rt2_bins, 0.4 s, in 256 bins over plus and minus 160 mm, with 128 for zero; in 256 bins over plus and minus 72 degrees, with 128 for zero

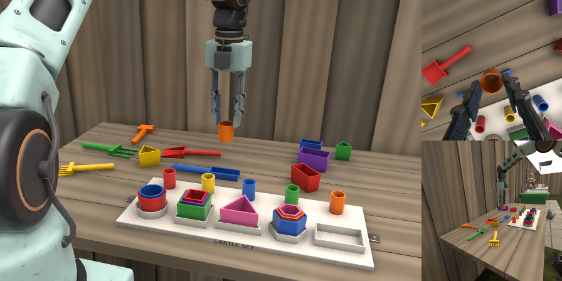R 642 -90 904, 1 1 -100, -14 -99 -1, 39. Base. Camera -196 -270 1202, 89 23 -39, 26 -97 1

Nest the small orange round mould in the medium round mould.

0 56 158 132 128 128 134 193 128 128 128
